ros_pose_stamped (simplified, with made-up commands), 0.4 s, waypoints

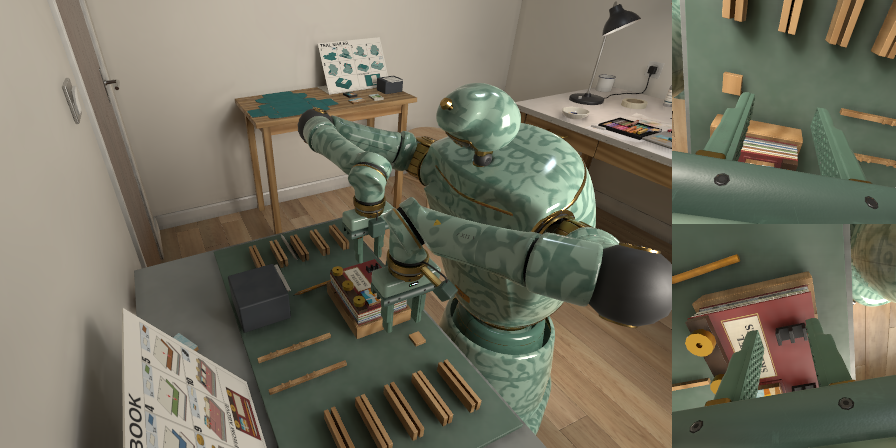R 423 -55 112, -1 0 -100, -100 -1 1, 38. L 473 170 130, 0 -1 -100, 100 -1 0, 50. Base. Camera 799 627 699, -33 -77 -54, -91 41 -2
right_pose: {position: {x: 0.4233, y: -0.0547, z: 0.1124}, orientation: {x: 0.710, y: -0.704, z: -0.002, w: 0.003}}
right_gripper: {position: 0.0379}
left_pose: {position: {x: 0.4732, y: 0.1695, z: 0.1300}, orientation: {x: 0.711, y: 0.703, z: -0.005, w: 0.003}}
left_gripper: {position: 0.0502}
base: {forward: 0.0000, left: 0.0000, turn_left: 0.000}

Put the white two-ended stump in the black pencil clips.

right_pose: {position: {x: 0.4857, y: -0.2051, z: 0.1292}, orientation: {x: 0.712, y: -0.702, z: -0.001, w: 0.000}}
left_pose: {position: {x: 0.4734, y: 0.1691, z: 0.1298}, orientation: {x: 0.711, y: 0.703, z: -0.005, w: 0.003}}
base: {forward: 0.0000, left: 0.0001, turn_left: 0.000}
